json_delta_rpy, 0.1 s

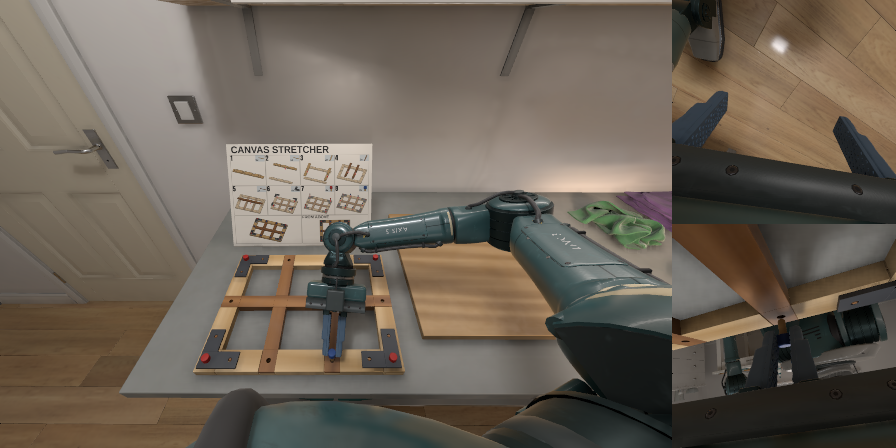R 296 -90 878, -65 32 -69, -44 -90 -1, 14. L 21 369 402, 1 -1 -100, -1 100 -1, 110. Base. Head -20 39. Camera 110 -29 1342, 73 -27 -63, -34 -94 0

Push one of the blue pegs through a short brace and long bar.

{"right": {"position": {"x": -0.4, "y": 0.4, "z": -0.8}, "rotation": {"roll": -0.2, "pitch": -0.5, "yaw": 0.0}, "grip": 0.00}}
